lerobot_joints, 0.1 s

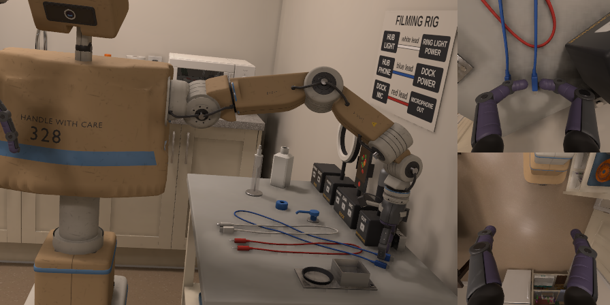R joints 149 -2 -128 75 -73 65 67, 392 -120 297, 0 0 -100, 0 100 0, 126, tips 0 -74 146, 0 74 147. L joints -18 109 -39 61 -40 42 42, 162 756 11, 0 -1 -100, -82 57 0, 17, tips 0 16 130, 0 -17 131. Torso joints 493. Base. Camera 1208 183 533, -95 15 -26, 12 99 11
{"right_j1.pos": 148.6, "right_j2.pos": -2.2, "right_j3.pos": -127.5, "right_j4.pos": 74.8, "right_j5.pos": -73.3, "right_j6.pos": 64.8, "right_j7.pos": 66.5, "right_grip.pos": 100, "right_thumb_x.pos": 0.0, "right_thumb_y.pos": -74.4, "right_thumb_z.pos": 146.1, "right_index_x.pos": 0.0, "right_index_y.pos": 73.6, "right_index_z.pos": 146.7, "left_j1.pos": -17.8, "left_j2.pos": 109.3, "left_j3.pos": -39.4, "left_j4.pos": 61.0, "left_j5.pos": -40.5, "left_j6.pos": 42.3, "left_j7.pos": 42.4, "left_grip.pos": 13, "left_thumb_x.pos": 0.0, "left_thumb_y.pos": 16.5, "left_thumb_z.pos": 129.8, "left_index_x.pos": 0.0, "left_index_y.pos": -16.7, "left_index_z.pos": 131.2, "t1.pos": 493.1, "forward.pos": 0.0, "left.pos": 0.0, "turn_left.pos": 0.0}

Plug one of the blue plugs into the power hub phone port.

{"right_j1.pos": 148.6, "right_j2.pos": -2.2, "right_j3.pos": -127.5, "right_j4.pos": 74.8, "right_j5.pos": -73.3, "right_j6.pos": 64.8, "right_j7.pos": 66.5, "right_grip.pos": 100, "right_thumb_x.pos": 0.0, "right_thumb_y.pos": -74.4, "right_thumb_z.pos": 146.1, "right_index_x.pos": 0.0, "right_index_y.pos": 73.6, "right_index_z.pos": 146.8, "left_j1.pos": -19.6, "left_j2.pos": 110.4, "left_j3.pos": -37.9, "left_j4.pos": 62.8, "left_j5.pos": -41.3, "left_j6.pos": 39.8, "left_j7.pos": 43.7, "left_grip.pos": 13, "left_thumb_x.pos": 0.0, "left_thumb_y.pos": 16.4, "left_thumb_z.pos": 129.8, "left_index_x.pos": 0.0, "left_index_y.pos": -16.8, "left_index_z.pos": 131.1, "t1.pos": 493.1, "forward.pos": 0.0, "left.pos": 0.0, "turn_left.pos": 0.0}
